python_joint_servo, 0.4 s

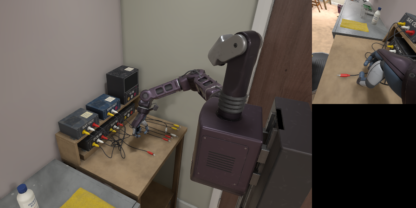R joints 76 66 -101 86 122 -56 -43, 427 -276 892, -38 8 -92, 57 80 -17, 10, tips 14 23 91, 15 56 91, 5 36 62, -8 34 55, -18 33 50. Torso joints 712. Base. Camera 56 538 1619, 30 -80 -51, -93 -37 3
arm.servo_j([1.323, 1.151, -1.766, 1.499, 2.124, -0.969, -0.745])
arm.gripper.move(0.010)
arm.move_thumb(0.014, 0.023, 0.091)
arm.move_index(0.015, 0.056, 0.091)
arm.move_middle(0.005, 0.036, 0.062)
arm.move_ring(-0.008, 0.034, 0.055)
arm.move_little(-0.018, 0.033, 0.050)
torso.move(0.712)
base.move(0.000, 0.000, 0.000)

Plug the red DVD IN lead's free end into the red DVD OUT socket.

arm.servo_j([1.164, 1.027, -1.738, 1.305, 2.289, -1.141, -1.380])
arm.move_thumb(0.015, 0.023, 0.090)
arm.move_index(0.014, 0.056, 0.091)
arm.move_ring(-0.008, 0.034, 0.056)
torso.move(0.709)
